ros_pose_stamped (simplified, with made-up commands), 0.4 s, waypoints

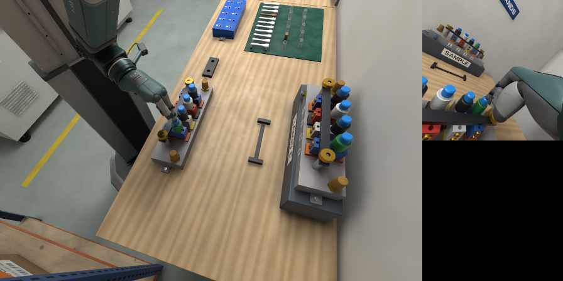R 385 29 121, 44 8 -89, 90 -5 44, 0, tips 21 44 80, 17 49 125, 6 44 75. Base. Camera 679 -116 524, -37 34 -86, 73 68 -5
pose: {position: {x: 0.3846, y: 0.0292, z: 0.1206}, orientation: {x: 0.700, y: 0.676, z: 0.190, w: 0.130}}
gripper: {position: 0.0000}
thumb: {thumb_x: 0.0213, thumb_y: 0.0440, thumb_z: 0.0802}
index: {index_x: 0.0170, index_y: 0.0490, index_z: 0.1249}
middle: {middle_x: 0.0059, middle_y: 0.0437, middle_z: 0.0746}
base: {forward: 0.0000, left: 0.0000, turn_left: 0.000}

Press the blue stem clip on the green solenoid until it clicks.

pose: {position: {x: 0.3842, y: 0.0293, z: 0.1112}, orientation: {x: 0.700, y: 0.678, z: 0.187, w: 0.127}}
thumb: {thumb_x: 0.0213, thumb_y: 0.0443, thumb_z: 0.0809}
index: {index_x: 0.0172, index_y: 0.0471, index_z: 0.1246}
middle: {middle_x: 0.0059, middle_y: 0.0436, middle_z: 0.0745}
base: {forward: 0.0001, left: 0.0000, turn_left: 0.000}
